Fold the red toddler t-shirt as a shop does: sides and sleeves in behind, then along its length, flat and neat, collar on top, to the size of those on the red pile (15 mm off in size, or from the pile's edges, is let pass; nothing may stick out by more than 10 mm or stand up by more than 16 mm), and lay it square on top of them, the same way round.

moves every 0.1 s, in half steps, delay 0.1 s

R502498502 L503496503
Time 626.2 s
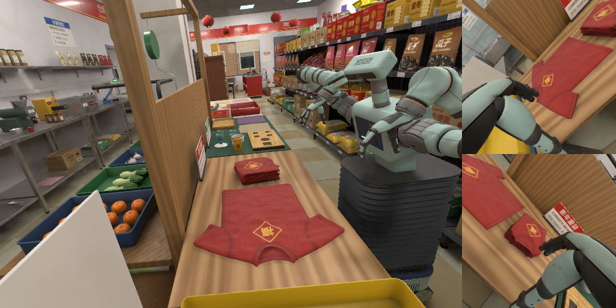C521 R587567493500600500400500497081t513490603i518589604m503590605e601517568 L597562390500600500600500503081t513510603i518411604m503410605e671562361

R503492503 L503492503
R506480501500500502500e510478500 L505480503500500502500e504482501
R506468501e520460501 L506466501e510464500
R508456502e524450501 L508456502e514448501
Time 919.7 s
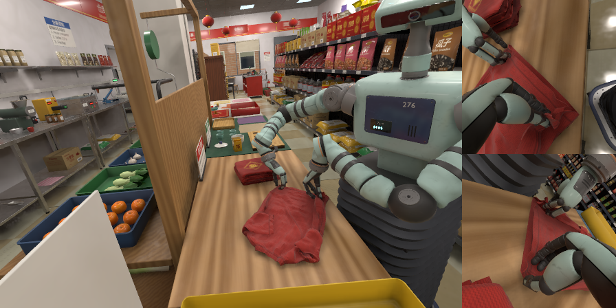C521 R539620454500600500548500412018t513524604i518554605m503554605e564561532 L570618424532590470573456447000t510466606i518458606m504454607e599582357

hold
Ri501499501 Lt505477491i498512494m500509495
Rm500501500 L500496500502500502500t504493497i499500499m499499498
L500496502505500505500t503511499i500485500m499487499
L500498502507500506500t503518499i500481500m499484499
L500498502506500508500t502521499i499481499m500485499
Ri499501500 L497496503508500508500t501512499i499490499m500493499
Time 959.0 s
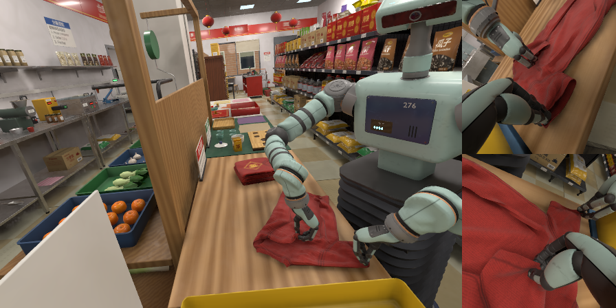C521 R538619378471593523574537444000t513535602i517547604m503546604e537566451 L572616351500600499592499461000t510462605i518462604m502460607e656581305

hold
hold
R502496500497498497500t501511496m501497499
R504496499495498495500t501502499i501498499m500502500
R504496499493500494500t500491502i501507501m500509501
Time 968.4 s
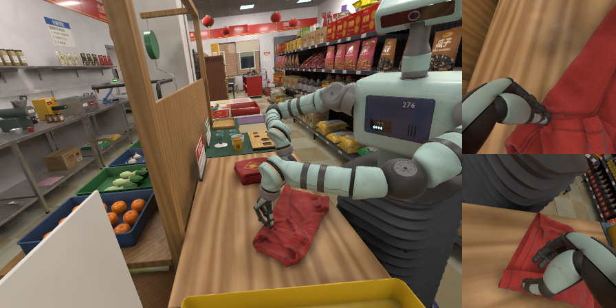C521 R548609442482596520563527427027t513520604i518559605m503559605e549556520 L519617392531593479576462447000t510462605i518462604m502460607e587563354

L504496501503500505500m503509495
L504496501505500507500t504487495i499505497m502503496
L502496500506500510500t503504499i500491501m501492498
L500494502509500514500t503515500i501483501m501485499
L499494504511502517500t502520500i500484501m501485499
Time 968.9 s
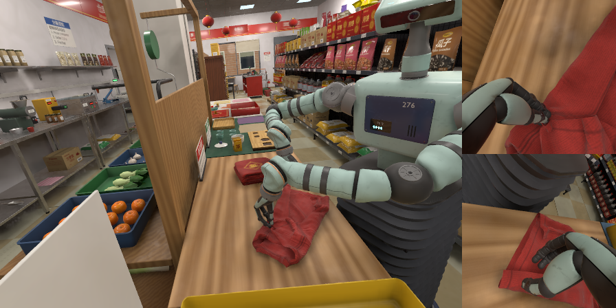C521 R548609442482596520563527427027t513520604i518559605m503559605e549556520 L519617392525595482578469446000t511462604i518456605m502455605e590565350

L501494504512502517500t501518500i500489500m502487500
L500494502513500515500t500508500m501494500
L500494502511500515500m500499500
L502494502508500512500m500501500
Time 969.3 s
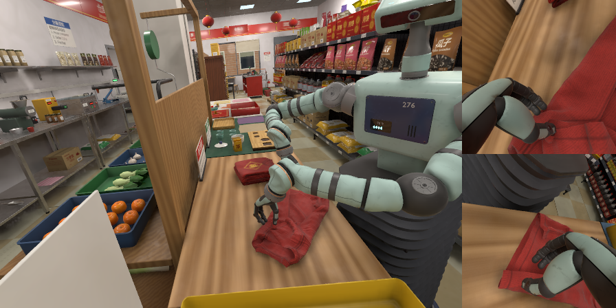C521 R548609442482596520563527427027t513520604i518559605m503559605e549556520 L518617393513599490580484443025t513480604i518443605m504441605e593570345

L502492502506500508500
hold
hold
L502498498
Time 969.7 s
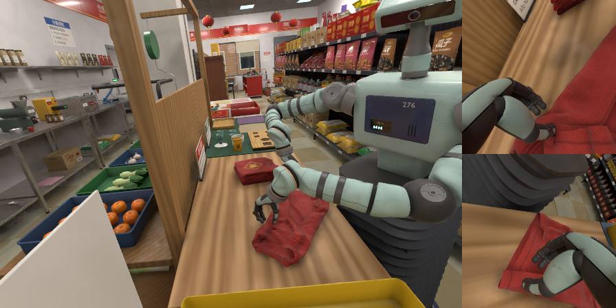C521 R548609443482596520563527427027t513520604i518559605m503559605e549556520 L517616394509599494581489442025t513480605i518442605m504442605e594571344

hold
R502498500t500502500i500497500m500497500 L502496500t500498500i500501500m500502500
R500498502t500503500m500499500 L500486502500498502500t500494499i499503500
R497498505498500498500t501509498i500494498m500497499 L497474505t500498500i500501500
R494496509497500497500t500501500i500498500m500499500 L507462506t500494498i500504499m500502499
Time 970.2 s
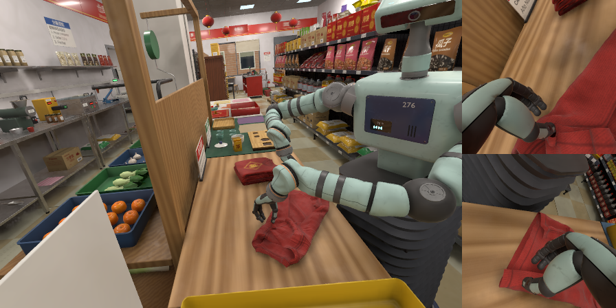C521 R548609443483596520563526427021t513523604i518555605m503557605e549556521 L517614395508599494582490443020t513476604i518444605m504444605e593570344

R490496510495502497500t500506499i500495499m500497499 L521454505t500501500i500499500m499500500
R492496508495504497500t499497501i500502501m500500501 L536456504i500499500m500499500
R496498507497502497500 L548468505
R497498505498502498500 L559476511500500498500
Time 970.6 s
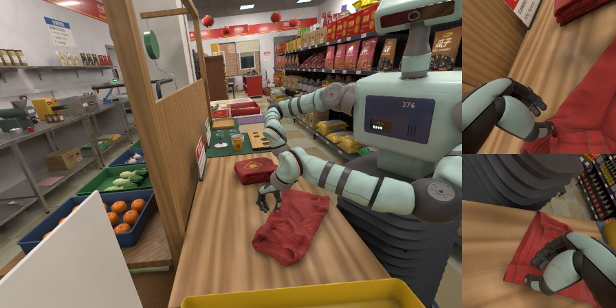C521 R546609445486598517563522425019t513524604i518554605m503556606e551554524 L523606396508600494582490443020t513477604i518444605m503444605e595569339

R497498505498502498500 L566482515
R497498505i500501500 L570486516498498498500
R499500504498500500500m500500499 L571490520
R499500504498502500500 L569494522498498498500
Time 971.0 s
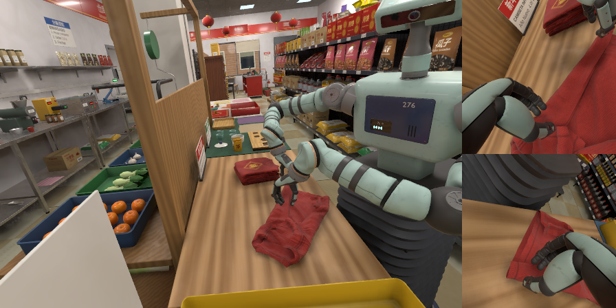C521 R545610446487598515562520424021t513522604i518556605m503556605e552554525 L540603400508599493582489444021t513477604i518444605m504443605e599571333

R497498505498502500500 L566496523499498496500
R497498505498500498500 L566500527501498496500
R499498504498502498500 L563504531500498498500
R499500504496502499500 L560506532498498498500
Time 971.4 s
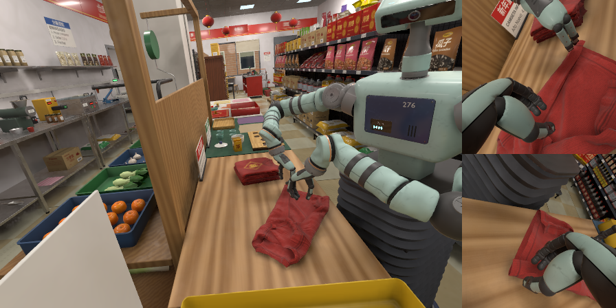C521 R544610447489598514561518423022t513522604i518556605m503556605e553553526 L553604407510599493583488446021t513477604i518444605m504443605e601573332

R497500505496502499500 L558508534
R497502505498502498500 L551514530e507522516
R497502503498502498500 L541518526
R500502502498502500500 L532516522
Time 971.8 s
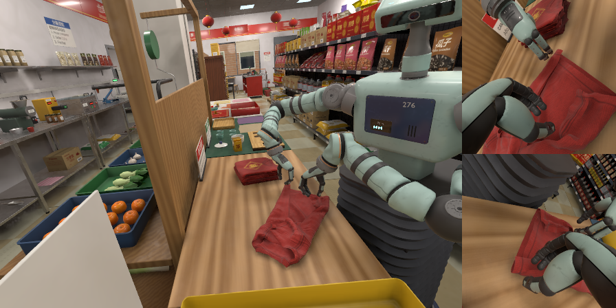C521 R542611449491599512560515422022t513522604i518556605m503556605e554553527 L563607413511599492583487446021t513477604i518444605m504443605e602577335

R500500502498502500500 L521512515
L513508507
R502498500
hold
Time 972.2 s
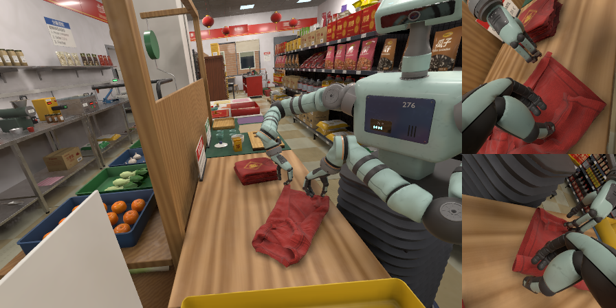C521 R542612449491599511560514421022t513522604i518556605m503556605e555553527 L565609415511599492583487446021t513477604i518444605m504443605e603579337

hold
L503500503498500498500
L503502505499500496500
L504504509497500493500
L504508511495500493500
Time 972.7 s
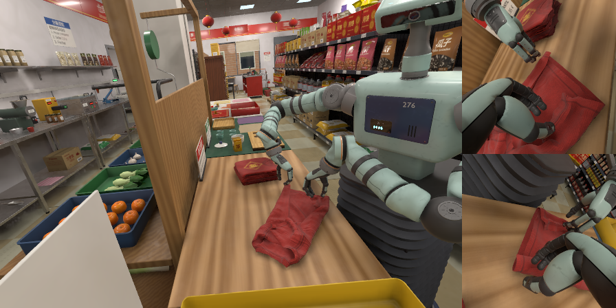C521 R542612449491599511560514421022t513522604i518556605m503556605e555553527 L565610416514599491583483446021t513477604i518444605m504443605e602578338

L504512511495500493500
L504512509495500493500
L505512507495500493500
L503514507496500491500
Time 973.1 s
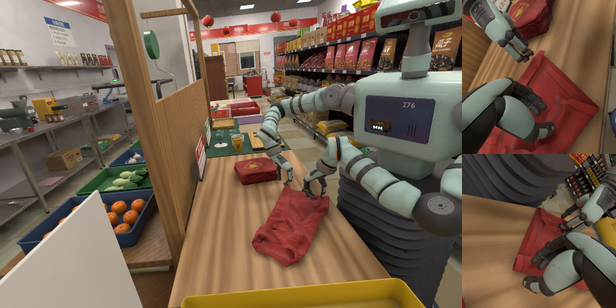C521 R542612449491599511560514421022t513522604i518556605m503556605e555553527 L566613418519597488582477447021t513477604i518444605m504443605e600578342

L503516505495500493500
L503518505495500495500
L506514508
L508510510
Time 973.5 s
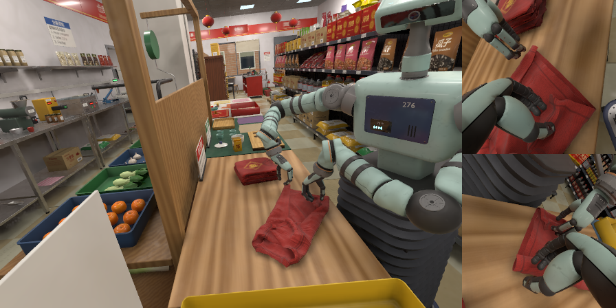C521 R542612449491599511560514421022t513522604i518556605m503556605e555553527 L566617419524596484580471448021t513477604i518444605m504443605e599578345

L509504512500500500500
L511500515
L512498517
L512496517
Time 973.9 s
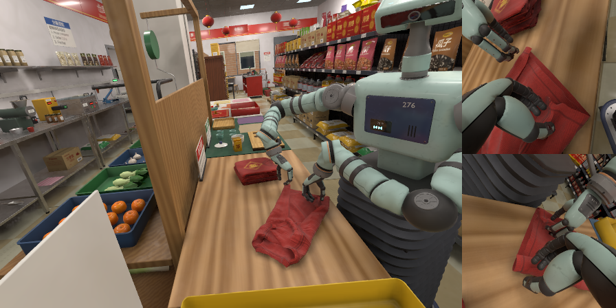C521 R542612449491599511560514421022t513522604i518556605m503556605e555553527 L568619422525596484580471448021t513477604i518444605m504443605e599579347

L512496517
L512496517
L511498515
L509498512
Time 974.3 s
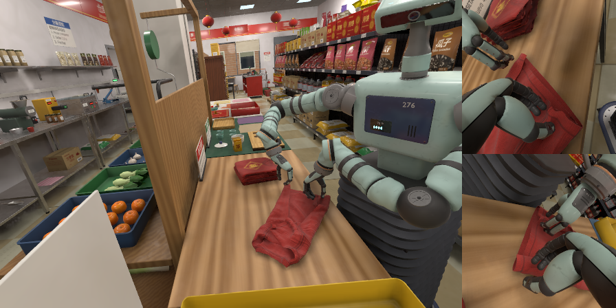C521 R542612449491599511560514421022t513522604i518556605m503556605e555553527 L570618426525596484580471448021t513477604i518444605m504443605e598579350

L508496510
L506496508
hold
L504498501
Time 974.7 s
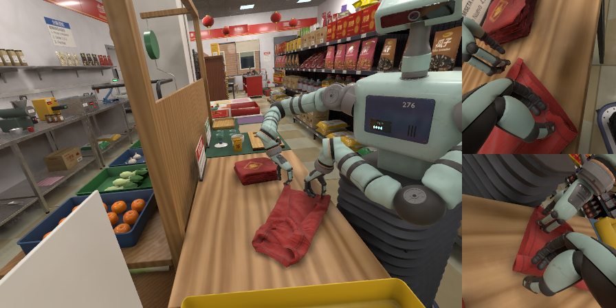C521 R542612449491599511560514421022t513522604i518556605m503556605e555553527 L571618428525596484580471448021t513477604i518444605m504443605e598579351

hold
hold
R506498499 L502488498
R508500502 L502478498
R508502502502498500500 L502470498502500502500
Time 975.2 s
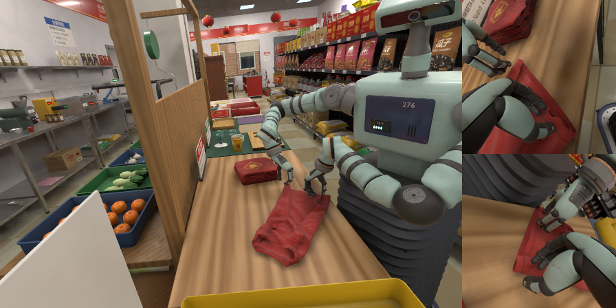C521 R543612449491599511560514421022t513522604i518556605m503556605e555553528 L571616428525596484580471448021t513477604i518444605m504443605e597578351

R508502502503498503500 L503466497501500504500
R506504499503498503500 L501464486503496505500
R504506499503496503500 L498464473503494505500
R502506498 L495468460503492505500e506496464
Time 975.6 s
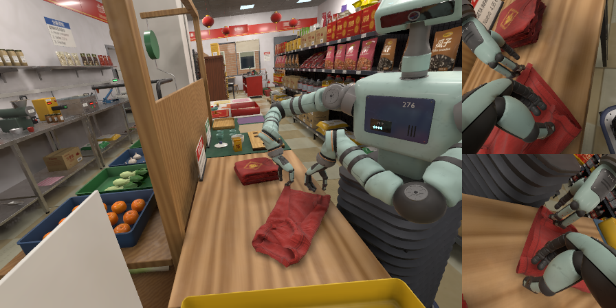C521 R544614449489599513562517423022t513522604i518556605m503556605e555554527 L570609425522597487582475449021t513477604i518444605m504443605e596575348

R502506498502496502500 L494472454503488505500
R504506499503496503500 L493478451503486507500
R504506499 L492484453503486507500
R504506499502498500500 L490490455503484507500
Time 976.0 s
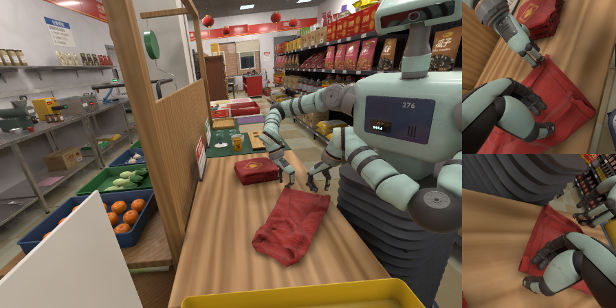C521 R544616449488598515563519425022t513522604i518556605m503556605e555556526 L568605415518598491588480457021t513477604i518444605m504443605e599575339

R502504498502496502500 L487492456503480507500
R503504497502496502500 L484492455503478507500
R503504497 L482492455503476507500
R502502498500498500500 L482496455501476506500
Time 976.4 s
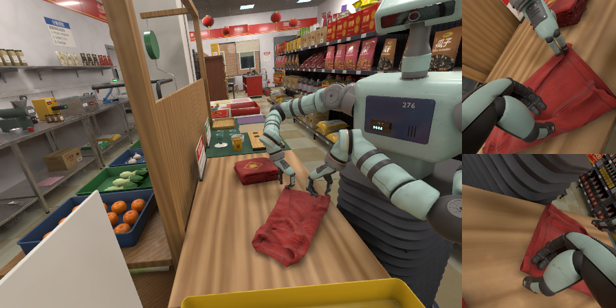C521 R544617449487598515565520426022t513522604i518556605m503556605e554557525 L564604404514599497595486474021t513477604i518444605m504443605e602575332

R504500499 L481496457501476506500
R504500499500498500500 L482496461501478506500
R504500499 L482498461501478506500
R502500498502498500500 L482498463501476506500
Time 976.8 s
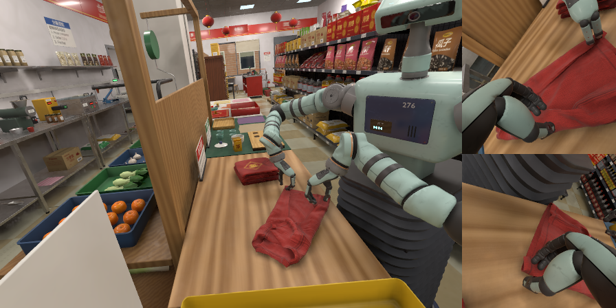C521 R544618449487598515566520427022t513522604i518556605m503556605e554558525 L560604397511599499599489489021t513477604i518444605m504443605e606575327

R502500498 L479498464501476506500
R502500498500498502500 L479498464499478506500
R504500499 L477498464499478506500
R505498497 L477498464499476504500
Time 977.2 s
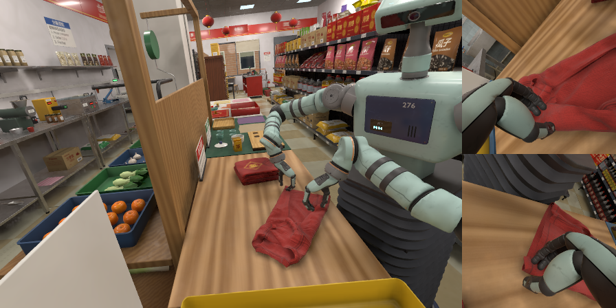C521 R544619449486598515566521428021t513522604i518556605m503556605e554558525 L554604389506600501600494506021t513477604i518444605m504443605e607574325

R505498497 L477498464499476504500
R507498497 L476500464499476504500
R509496496 L476500464499476504500
R510496494 L476500464499476504500
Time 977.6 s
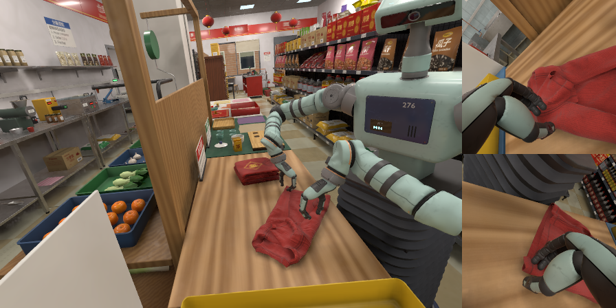C521 R545619448486598515566521428021t513522604i518556605m503556605e554559525 L548604381504600501597496525021t513477604i518444605m504443605e608574324

R510498492 L476502464499476504500
R512498492 L474502461499478504500
R512498492 L474500463499478504500
R512496492 L474502463498478502500
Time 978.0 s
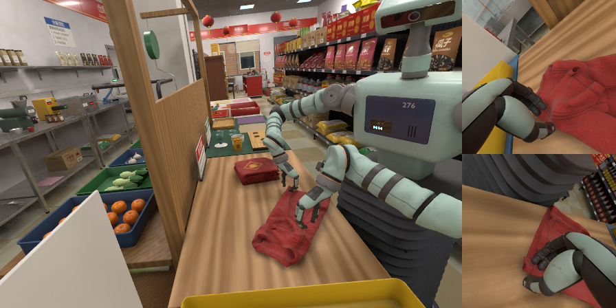C521 R547619446486598515566521428021t513522604i518556605m503556605e554560524 L541605372501600501590498543021t513477604i518444605m504443605e608574323

R514496491 L473502465498480502500
R514498491 L477502468499482504500
R514498491 L480502471500484502500
R512496492 L485502476500486502500
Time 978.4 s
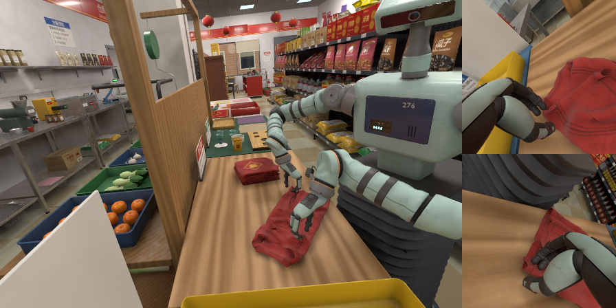C521 R550619445486598515566521428021t513522604i518556605m503556605e553561523 L536606366501600501584499554021t513477604i518444605m504443605e607574324

R509496496 L489500483500490502500
hold
R504498499 L500498498
hold
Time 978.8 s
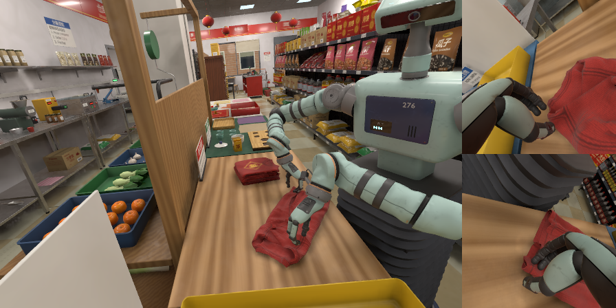C521 R551619444486598515566521428021t513522604i518556605m503556605e553561523 L534607364500600500582500557021t513477604i518444605m504443605e607573324

hold
R500498502
R495498503
R493498505
R490498508
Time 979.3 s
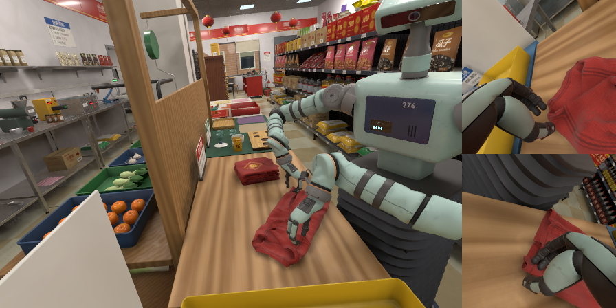C521 R549619445486598515566521428021t513522604i518556605m503556605e553561523 L534607364500600500582500557021t513477604i518444605m504443605e607573324

R490498510
R487496511
R485496511
R483498511
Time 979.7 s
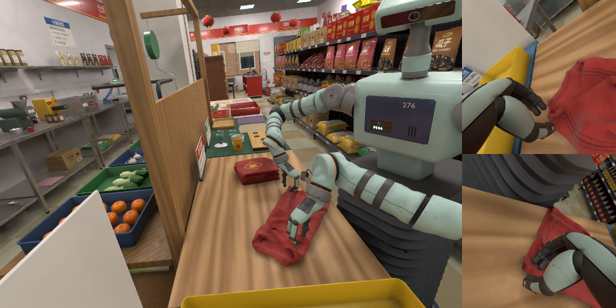C521 R546619447486598515566521428021t513522604i518556605m503556605e554559524 L534607364500600500582500557021t513477604i518444605m504443605e607573324

R488498509
R492494506500500498500
R495486503498498498500
R498480500
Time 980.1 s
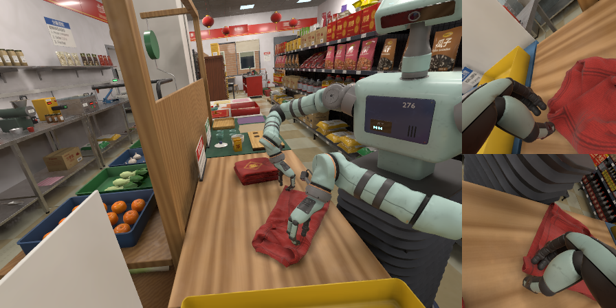C521 R543618449487598515567520428021t513522604i518556605m503556605e554557525 L534607364500600500582500557021t513477604i518444605m504443605e607573324

R501480496498500500500
R501480494498500498500
R502480492498498498500
R503482488
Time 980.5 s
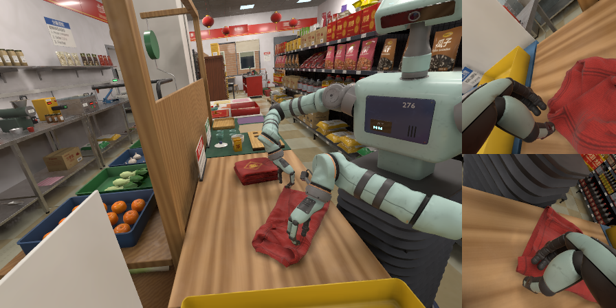C521 R543614448488598513568518429021t513522604i518556605m503556605e553556525 L534607364500600500582500557021t513477604i518444605m504443605e607573324

R501484486500498500500
R503488486500496500500
R503490488
R502492490498498500500
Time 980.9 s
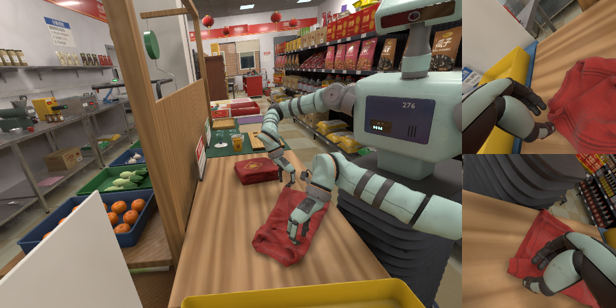C521 R543612445488598513569518430021t513522604i518556605m503556605e551556523 L534607364500600500582500557021t513477604i518444605m504443605e607573324

hold
R503496497500500500500
hold
hold
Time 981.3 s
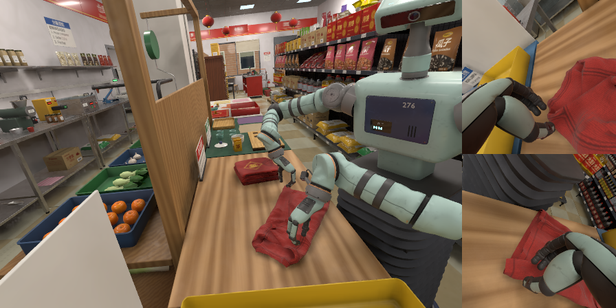C521 R543612444488599512570517430021t513522604i518556605m503556605e550556522 L534607364500600500582500557021t513477604i518444605m504443605e607573324

L504496499500494500500t500504500i500496500m500497500
L506498499500486500500t500510500i500491500m500491500
L506500501500480500500t500515500i500486500m500486500
L508502502498478500500t500514500i500487500m500487500
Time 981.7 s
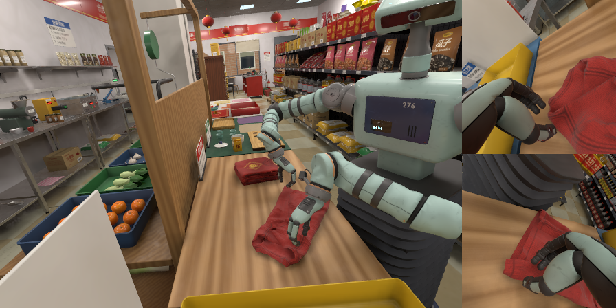C521 R543612444488599512570517430021t513522604i518556605m503556605e550556522 L535607364500600500576500564037t513485604i518435605m504435605e606575327

L508504500498478500500t500509500
L508508502500480500500
L508512502500486500500
L506514501
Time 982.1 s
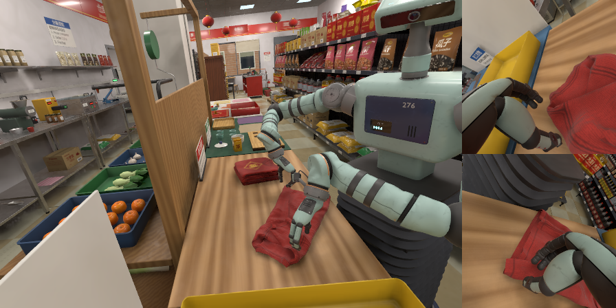C521 R543612444488599512570517430021t513522604i518556605m503556605e550556522 L536610364501600500567500575054t513494604i518427605m504427605e605578331

L504518501
L504522501
L504524501
L504524499
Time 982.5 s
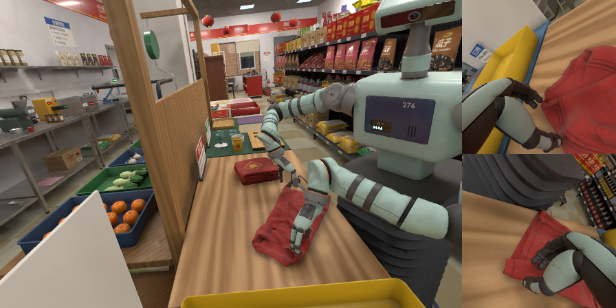C521 R543612444488599512570517430021t513522604i518556605m503556605e550556522 L536615365501600500566500575055t513494604i518427605m504427605e606579331

L502520498
L502516498
L504512499
L504510501
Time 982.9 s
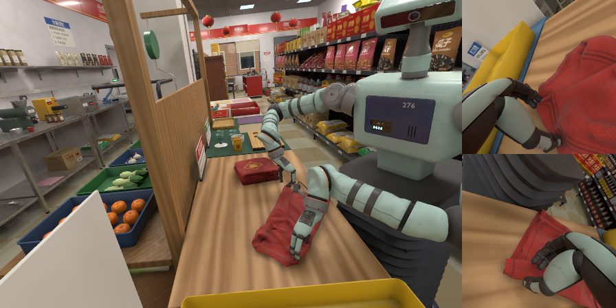C521 R543612444488599512570517430021t513522604i518556605m503556605e550556522 L536619365501600500566500575055t513494604i518427605m504427605e607580331

hold
hold
hold
L502490498
L502482498500500502500
